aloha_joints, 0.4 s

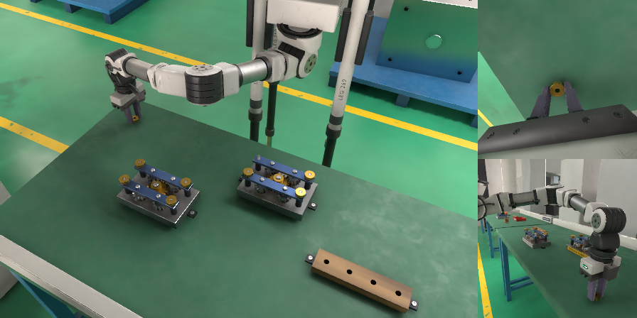R joints 24 102 102 94 78 78 -11, 426 -508 22, 0 0 -100, 97 -25 0, 27. Torso joints 625. Base. Camera 1276 162 887, -65 -22 -73, -31 95 -1
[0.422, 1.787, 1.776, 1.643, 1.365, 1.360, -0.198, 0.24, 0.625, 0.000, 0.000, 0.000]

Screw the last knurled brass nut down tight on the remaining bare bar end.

[0.244, 1.883, 1.713, 1.836, 1.302, 1.363, -0.455, 0.15, 0.625, 0.000, 0.000, 0.000]
